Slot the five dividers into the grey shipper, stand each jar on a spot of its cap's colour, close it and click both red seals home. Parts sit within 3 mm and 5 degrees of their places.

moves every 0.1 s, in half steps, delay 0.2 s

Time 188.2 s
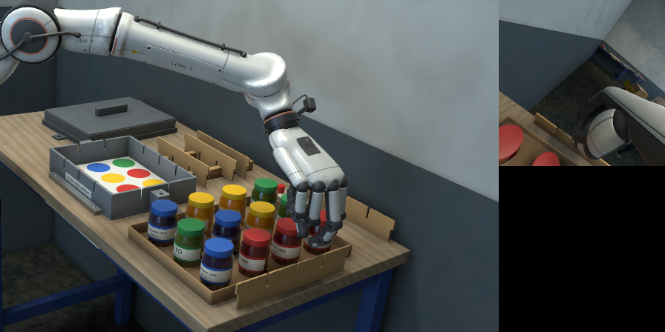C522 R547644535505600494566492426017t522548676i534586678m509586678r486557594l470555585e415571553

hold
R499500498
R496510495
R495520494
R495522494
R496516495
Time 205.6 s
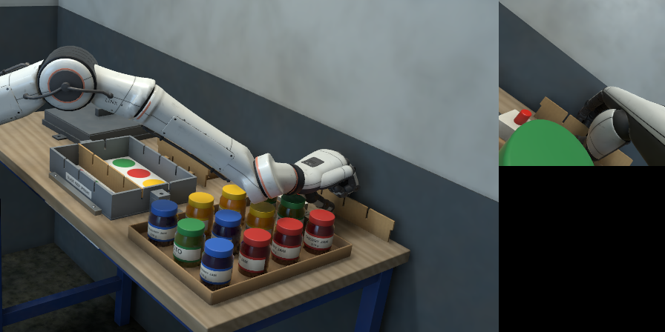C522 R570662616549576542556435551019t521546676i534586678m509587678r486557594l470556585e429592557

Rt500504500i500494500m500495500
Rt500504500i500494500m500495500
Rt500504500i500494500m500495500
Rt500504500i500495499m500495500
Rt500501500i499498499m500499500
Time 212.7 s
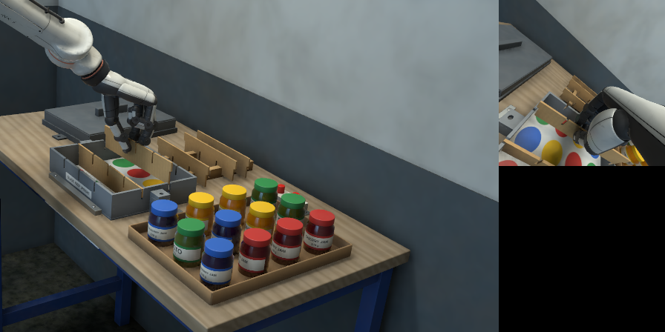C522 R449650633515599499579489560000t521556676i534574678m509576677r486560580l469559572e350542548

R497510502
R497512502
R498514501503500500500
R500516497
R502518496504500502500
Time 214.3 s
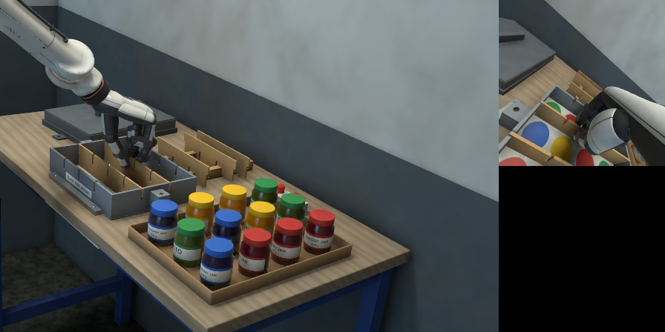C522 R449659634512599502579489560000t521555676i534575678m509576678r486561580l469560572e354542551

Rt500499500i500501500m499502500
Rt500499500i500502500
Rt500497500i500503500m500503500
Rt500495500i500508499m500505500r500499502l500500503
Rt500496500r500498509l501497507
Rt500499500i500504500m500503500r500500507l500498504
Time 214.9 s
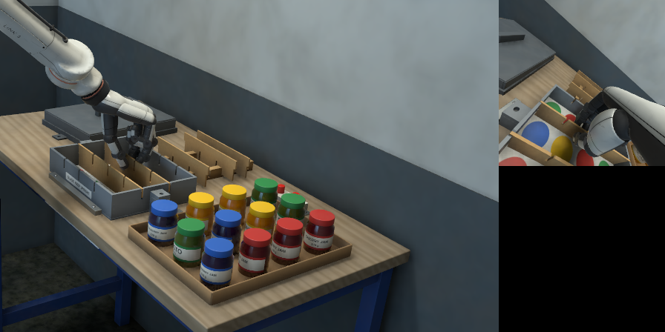C522 R449660634512599502579489560011t521549676i534581678m509582678r486559582l469559574e354542551

Rr500499504l501498506
Ri499500500r500500503l501499506
Rl501499505
Rr500500503
Rr500500503l501500501
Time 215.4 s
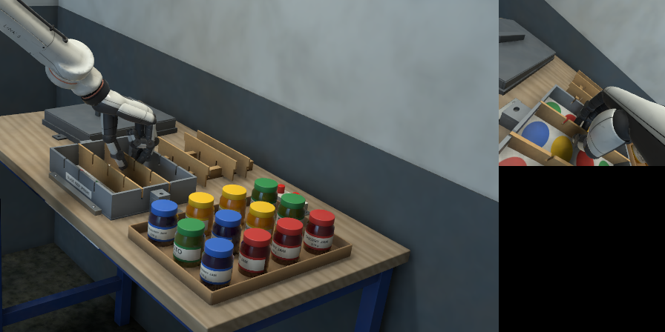C522 R449659634512599502579489560013t521549676i533584678m509584678r486558590l469556583e354542551

Rr500500503
R500486497r500499502
R500464497t500499500i500501500m500501500
R507448502t500498500i500502500m500502500
R517444510501498502500
R538458521502496503500
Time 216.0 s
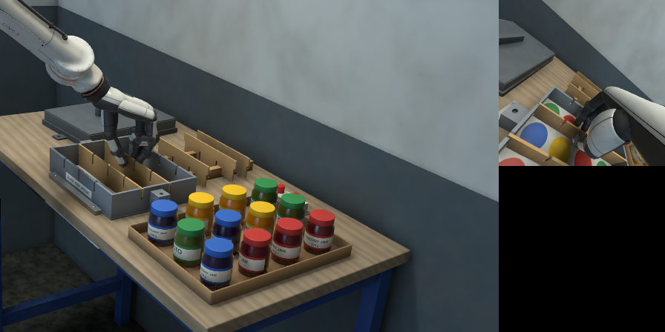C522 R449655634512599502579489560014t521549676i533584678m509585678r486557593l470556584e351542549

R562478534502494503500
R579494543501494504500
R583498545504494505500
R580500541504494502500
R568500534504494502500
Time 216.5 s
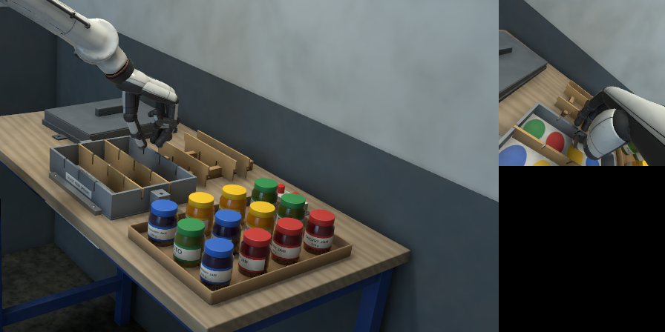C522 R464647642509600503577492563017t521547676i533586678m509586678r486557593l470556584e364544559

R553498528
R536498518503498500500
R519500509
R508498501
hold
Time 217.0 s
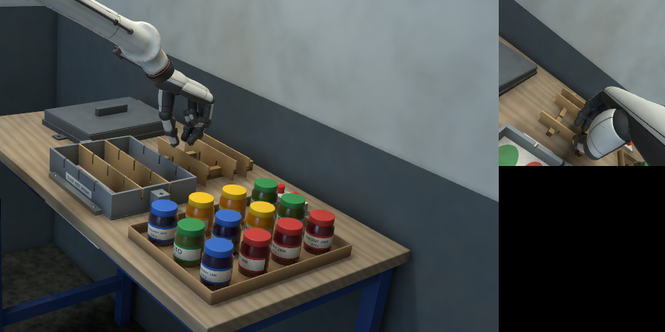C522 R478648650505600505575493566017t521547676i533586678m509586678r486557593l470556584e376548566

hold
hold
R498514497500500497500
R495528496502498496500
R496534498
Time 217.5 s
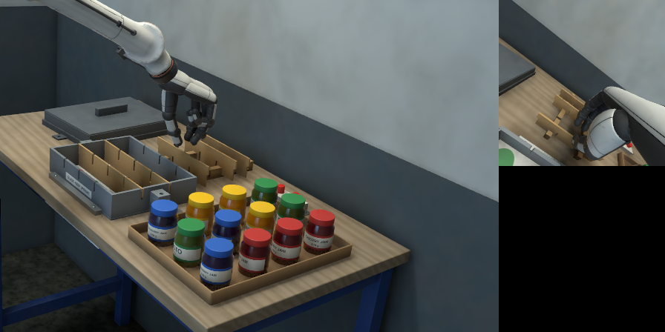C522 R479648651506600505575492566017t521547676i533586678m509586678r486557593l470556584e376548566

R499530498502500499500
R499528498
R498520497
R498510497
hold
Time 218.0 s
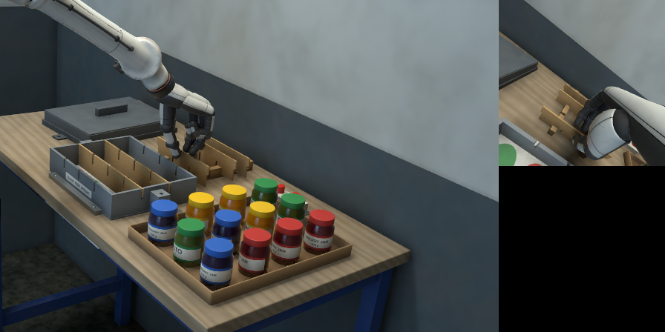C522 R479657651507600506574490566017t521547676i533586678m509586678r486557593l470556584e378549568

hold
Rt500503500i500498500m500497500
Rt500505500i500496500m500495500
Rt500505500i500496500m500495500
Rt500504500i500496500m500495500
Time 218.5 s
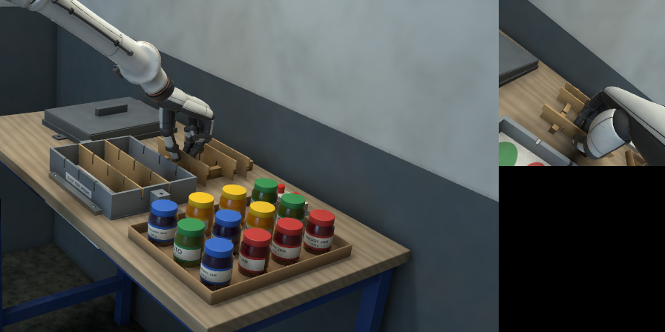C522 R479657651507600506574490566012t521550677i533584678m509583678r486557593l470556584e378549568

Rt500504500i500496500m500495500
Rt500504500i500496500m500495500
Rt500504500i500495500m500495500
Rt500499500i500495500m500500499
Rt500505498i500498499m500497498
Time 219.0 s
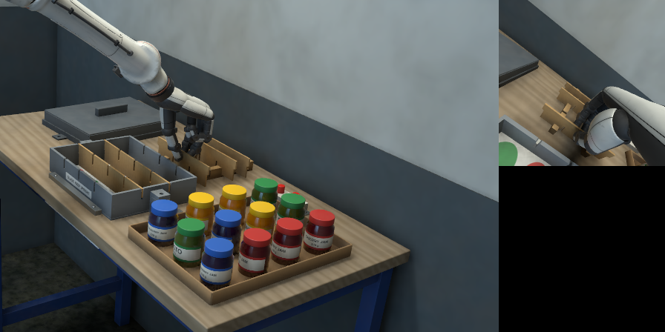C522 R479657651507600506574490566001t521554677i534577678m509576679r486557593l470556584e378549568

Rt501516494i498495497m500493496r500501497l500500498
Rt503526491i497491496m499488495r500500496l500500496
Rt503528489i497488495m499487494r500500496l501500496
Rr500500496l501501496
Rr500500496l501501497
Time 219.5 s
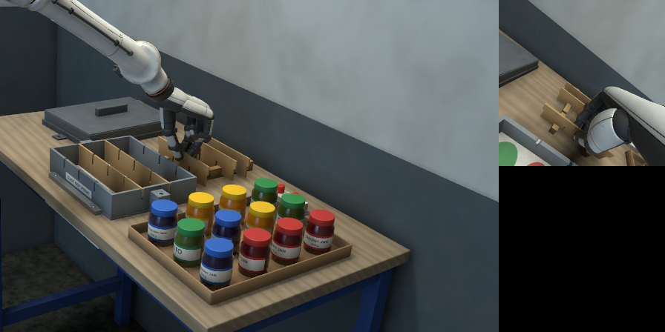C522 R479657651507600506574490566000t521557676i533577678m509576678r486557589l470556581e378549568

Rr500501496l500501497
Rr500501496l500501497
hold
R499494498m498487493r499501496l500501497
R499474498
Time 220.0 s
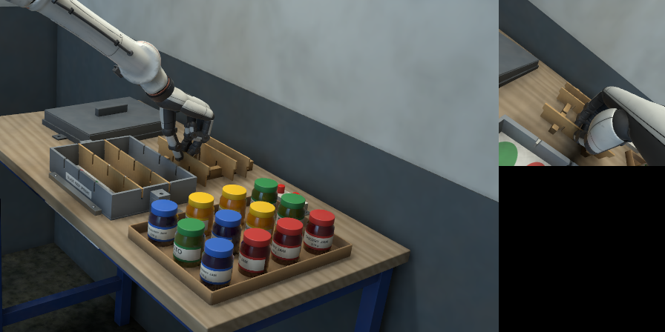C522 R479657651507600506574490566000t521557676i533576678m510576678r486558583l470558576e378549568

R499448498
R499428498t503526490r500502498l500501498
R498424497500504500500
R485434493498514501500
R473456490498524501500
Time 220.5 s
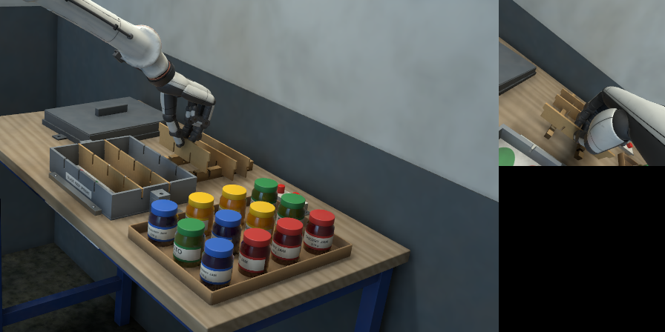C522 R479644650508599507575490565000t521557676i533576678m509575677r486560580l469559572e374547565

R467476489498532501500
R467492489497534500500
R466500491497534500500
R463502490497536500500
R462502489497538500500
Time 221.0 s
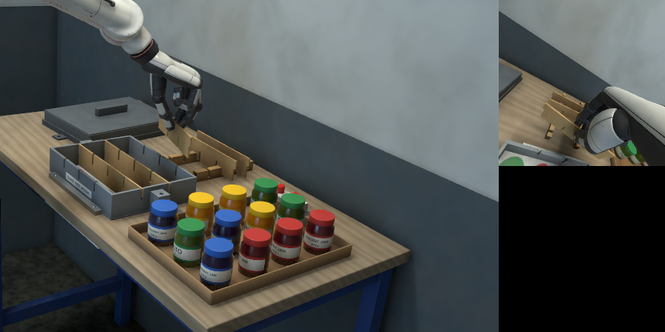C522 R471638648508600504590491542000t521557676i533576678m509575677r486560579l469560572e365545561

R462502489496538501500
R462502489496538501500
R462502489496538501500
R462502489497538502500
R460502490497538502500
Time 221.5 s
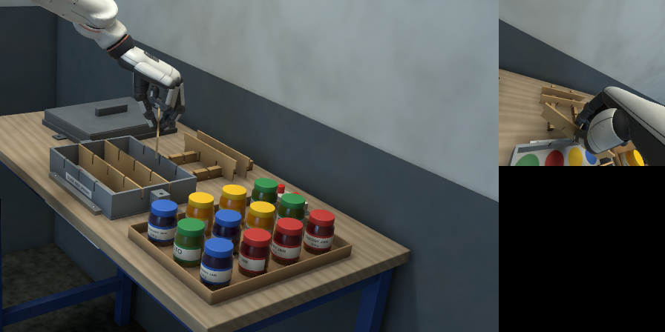C522 R460638644509600499600491504000t521557676i533576678m509575677r486560579l469560572e361544561

R462502489497536502500
R462502489497536502500
R462504489497538502500
R462506489497538502500
R462504489497538502500
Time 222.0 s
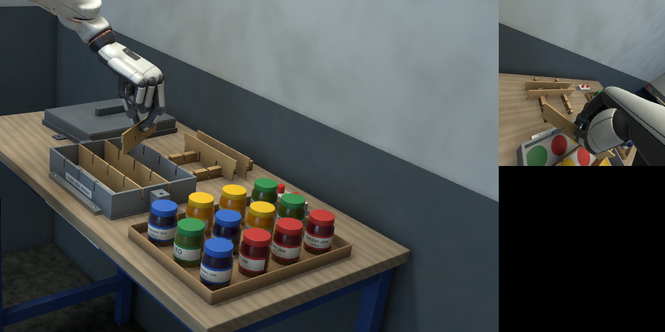C522 R451639642508600496596491473000t521557676i533576678m509575677r486560579l469560572e361545565

R460502487497538502500
R462504489497538502500
R462504489497538502500
R464504489495536504500
R466504488498532504500
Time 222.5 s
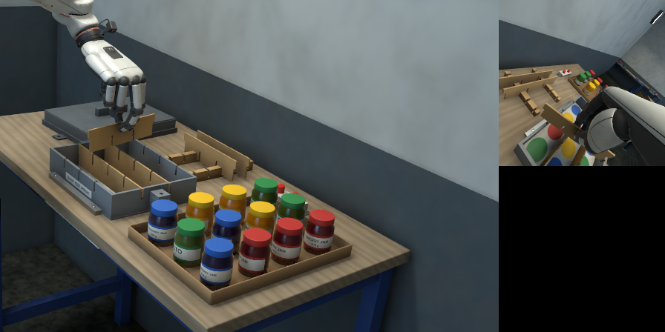C522 R440639638506600493578491438000t521557676i533576678m509575677r486560579l469560572e362546572

R474504492498526504500
R480502493497518502500
R489500496498510501500
hold
R499500496500500503500
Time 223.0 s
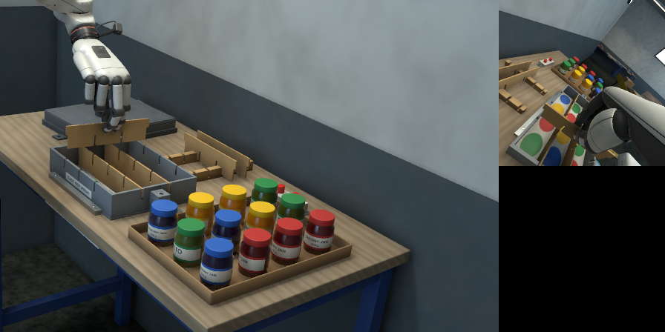C522 R435640637503600491566491425000t521557676i533576678m509575677r486560579l469560572e364548576

hold
hold
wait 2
R499504498500496500500
R499510498501494502500
R498516497
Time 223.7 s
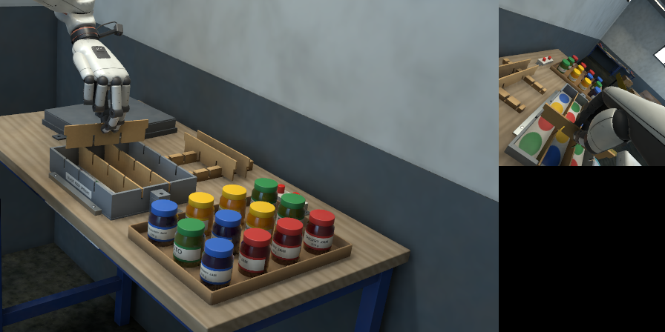C522 R435641637502600491567492427000t521557676i533576678m509575677r486560579l469560572e364548576

R499518496
R500520497
R500522497t502526490i498489496m499486493r499501500
R500522497
R499520498
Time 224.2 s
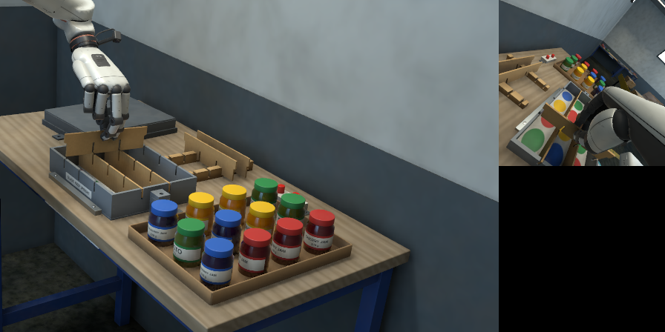C522 R435646637502600491568492427000t521557676i533577678m509575677r486560579l469560572e364548577

R499514498
R500510497
R503510500
R504510502
R503512500502500499500
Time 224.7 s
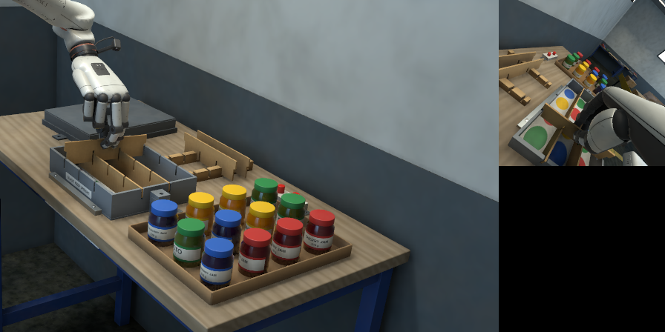C522 R435650637502600491568492427000t521557676i533577678m510575678r485561579l469560572e365549578

R500512497
R498518497502498496500
R498520497504498495500
R498520497505500496500
R496516495503500498500
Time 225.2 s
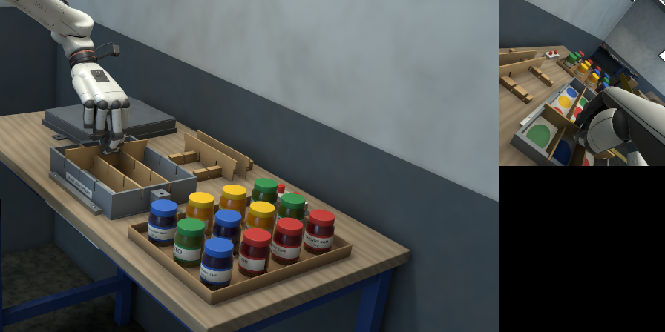C522 R435655637504600493568492427000t522557676i533577678m510575678r485561579l469560572e365549579

R498510497
R500506497502500499500
hold
hold
hold
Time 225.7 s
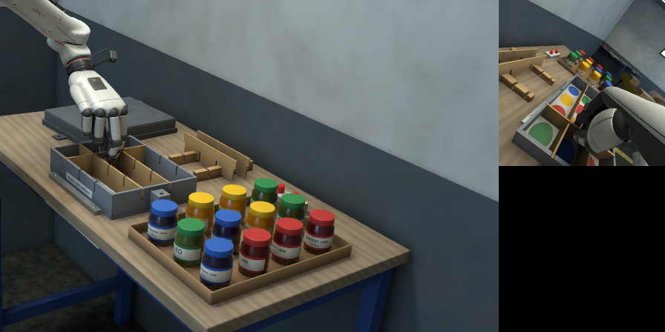C522 R435658637506600495568492427000t522557676i533577678m510575678r485561579l469560572e365549579

Rt501513496i499494498m499492497
Rt499500500i500499500m500499500
Rt500499500i500501500m500501500
Rt500499500i500502500m500502500
Rt500499499i500502499m500502499
Rt500498500i500503500m500503500
Rt500495500i500505500m500506500r500500504l501498505
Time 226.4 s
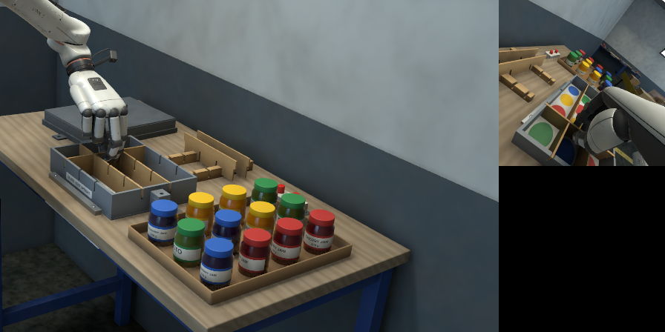C522 R435658637506600495568492427003t522554677i534579678m510578678r485561579l469560572e365549579

Rr500498505
Rm499503500r500497509l501497508
Rm499501500r500498507l500499505
Rr500501505l500500504
Rr500500503l501500502
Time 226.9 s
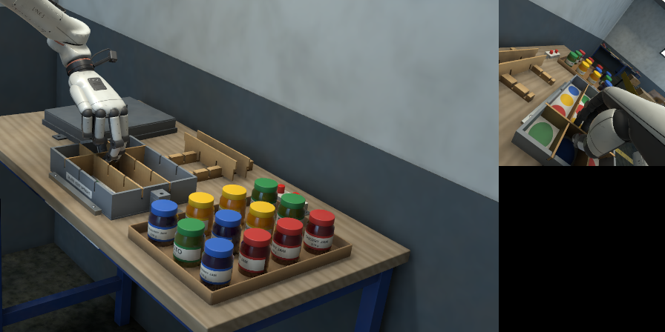C522 R435658637506600495568492427013t521549677i534584678m509583678r486558588l469556579e365549579

Rr500500503l501500502
Rl501500502
Rr500499502l501500502
R499486498l501499501
R499460498l500499501
R508446501500494500500t500498500i500502500m500502500
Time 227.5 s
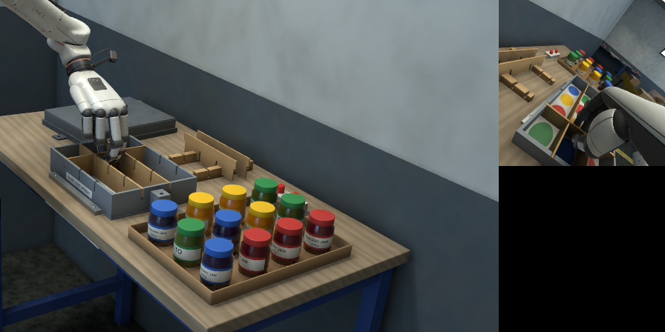C522 R435658637506600495568492427013t522549677i534584678m509584678r486557594l470556584e365549579

R523452508500484500500
R540470517500474500500
R552486524500468500500
R556496526500464500500
R559498526502462499500
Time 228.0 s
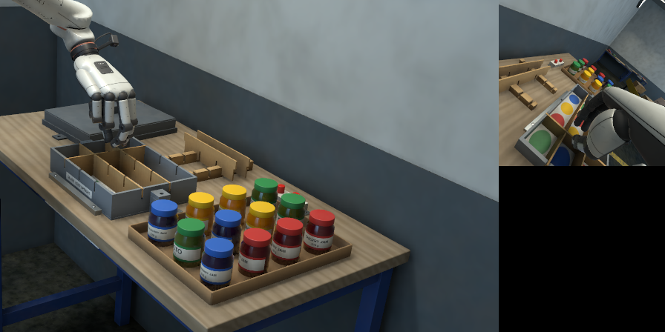C522 R441647640506600495578492437017t521547677i534586678m509586678r486557594l469555585e364548575

R558498524503462498500
R559500526503462498500
R557500527502462499500
R559498526502462499500
R559498526503462498500
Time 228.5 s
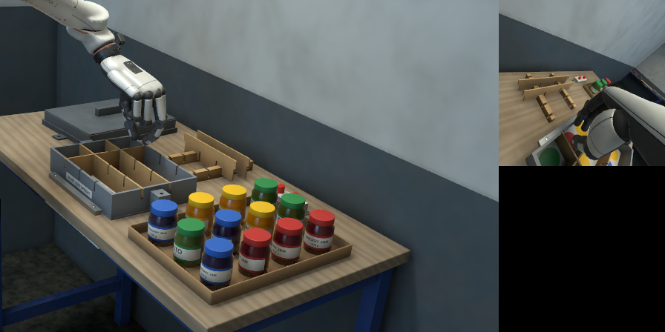C522 R457647648507600497594492468017t521547677i534586678m509586678r486557594l469555585e368548575

R559498526503462498500
R556498526503462498500
R559498526503460498500
R559500526503460498500
R557498527503462498500
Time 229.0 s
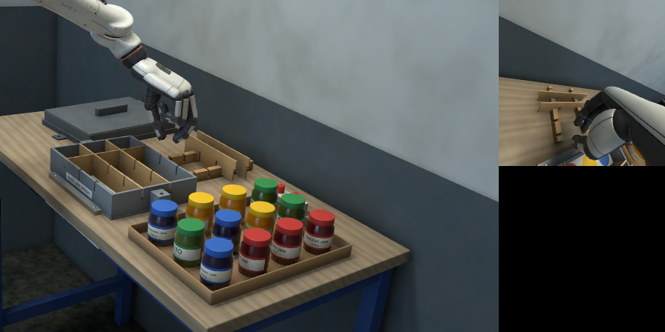C522 R474647657507600499599493507017t521547677i534586678m509586678r486557594l469555585e374550576

R557498527503464498500
R559498526504462499500
R558498524504462499500
R558496524503464498500
R555496524503466498500
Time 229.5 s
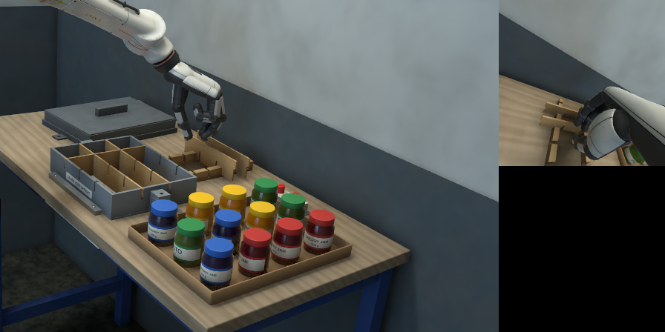C522 R489648664507600502592493539017t521547677i534586678m509586678r486557594l469555585e384555579

R552498524504468499500
R544498520504472499500
R532498513504480499500
R518498507504488499500
R507500502
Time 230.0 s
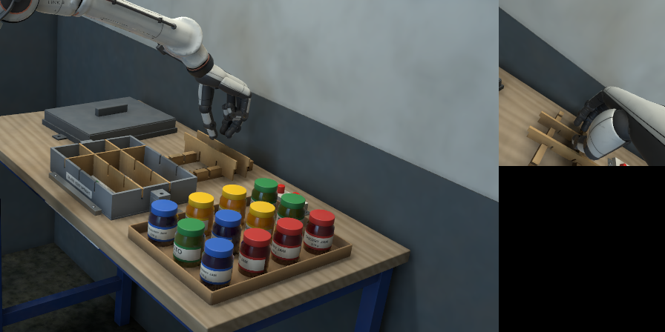C522 R503647671507600504576492565017t521547677i534586678m509586678r486557594l469555585e396563582

hold
hold
R499498498500500500500
hold
hold
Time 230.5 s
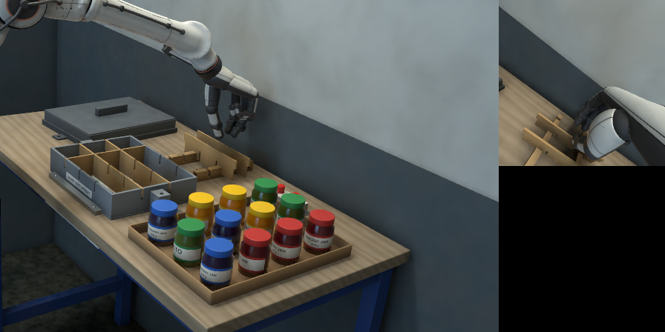C522 R504647671507600505575491566017t521547677i534586678m509586678r486557594l469555585e397564582

R495512496
R494528495
R494536495
R498532497
R498528497
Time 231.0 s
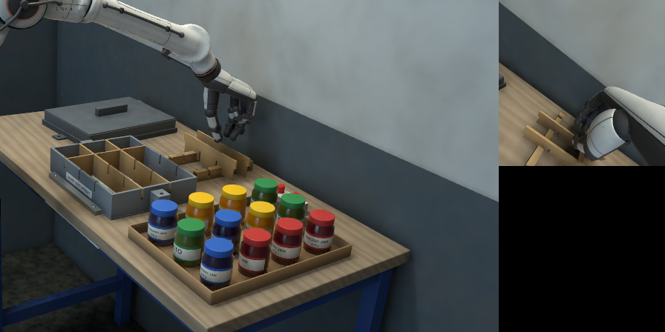C522 R503652671507600505575492566017t521547677i534586678m509586678r486557594l469555585e397564583

R499522498
R499510498
hold
hold
Rt500503500i500498500m500497500
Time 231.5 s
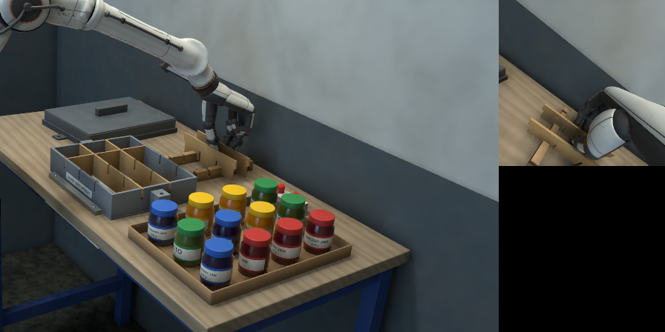C522 R503657671507600505575492566017t521547677i534586678m509586678r486557594l469555585e398565583

Rt500505500i500496500m500495500
Rt500505500i500496500m500495500
Rt500505500i500495500m500495500
Rt500504500i500495500m500495500
Rt500504500i500495500m500495500
Rt500505500i500495500m500495500
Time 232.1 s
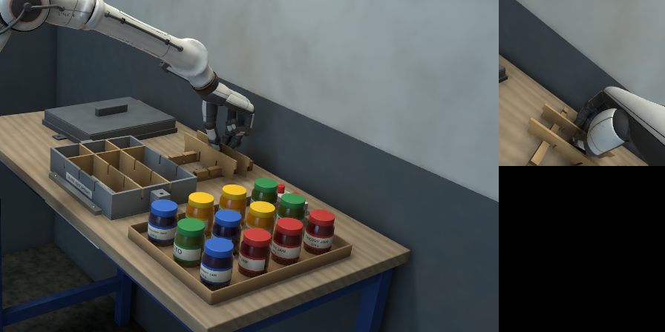C522 R503657671507600505575492566003t522554677i534579678m509578678r486557594l469555585e398565583

Rt500502499i500499499m500499499
Rt501511496i498496498m500495497r500500498l501500498
Rt502521491i497491496m499491494r500500496l501501496
Rt503527489i497488495m499487493r500500496
Rr500500496l501501496
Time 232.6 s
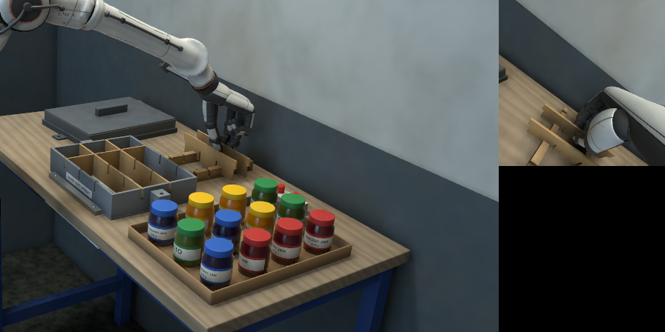C522 R503657671507600505575492566000t522556676i533577678m509576678r486557592l470556582e398565583

Ri498488495r500500496l501501497
Rr500501496l501501497
Rr500501496l500501497
R499494498
R499474498r500501496l500501497
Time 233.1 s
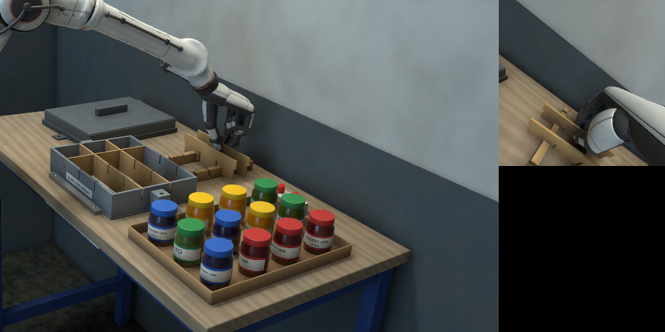C522 R503657671507600505575492566000t522557676i534576677m510576677r486557586l470557577e398565583

R499448498
R498428497r500501497l500501497
R495422494500502500500r499502498
R483434483500514500500
R467456472500524500500
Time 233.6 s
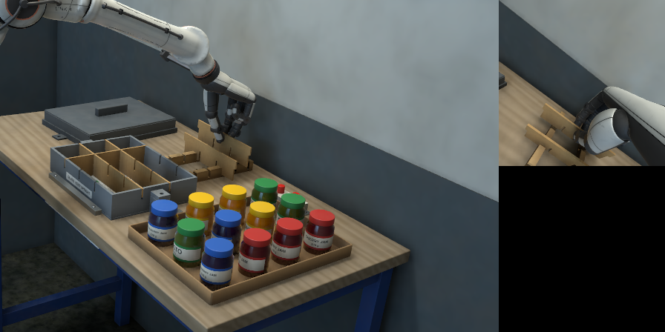C522 R502644670507600505575491566000t522557676i534576677m510576677r486559581l469559573e395562581

R457476465497532500500r500502499
R453492460497536500500
R450502460497538500500
R447502459496538501500
R451502461496538501500
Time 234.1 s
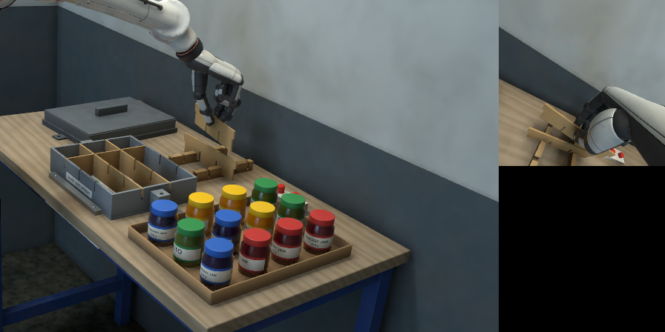C522 R493638662508600504589491544000t522557676i534576677m510576677r486561580l469559572e382553575

R450502460496540501500
R452502458496538501500
R450500460496538501500
R450502460497538502500
R450502460497538502500
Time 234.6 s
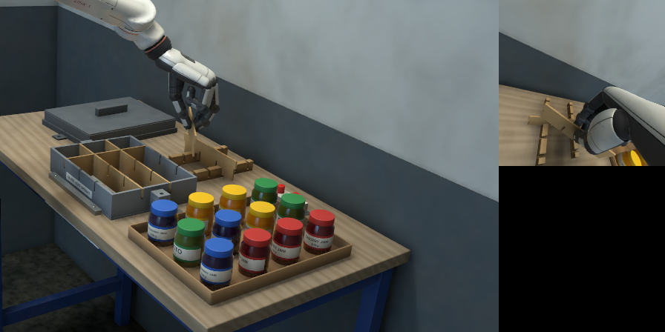C522 R479638651509600500599491506000t522557676i534576677m510576677r486561580l469559572e372548572

R450502460496538501500
R450502460496538501500
R450502460495538504500
R449502458495540504500
R450504460497540502500
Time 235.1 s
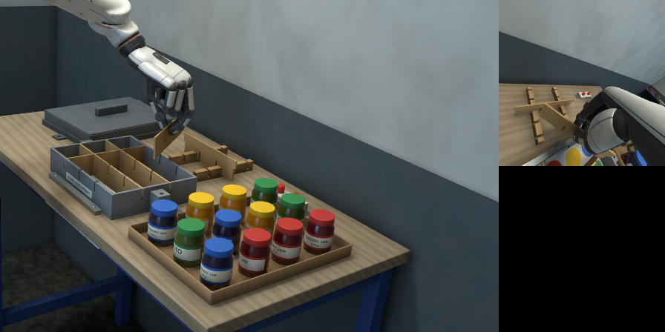C522 R466639640508600496595491471000t522557676i534576677m510576677r486561580l469559572e367547570

R450504460497538502500
R452502458497538502500
R453502460497538502500
R454502462497536502500
R458502467497532502500
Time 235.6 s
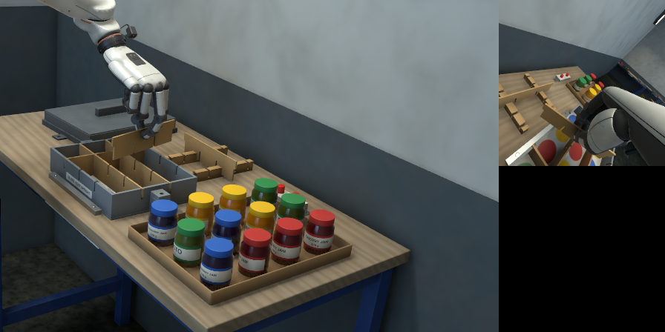C522 R453639629506600493579491439000t522557676i534576677m510576677r486561580l469559572e365546569

R468502474497524502500
R480502483497514502500
R490502490498508504500
hold
hold
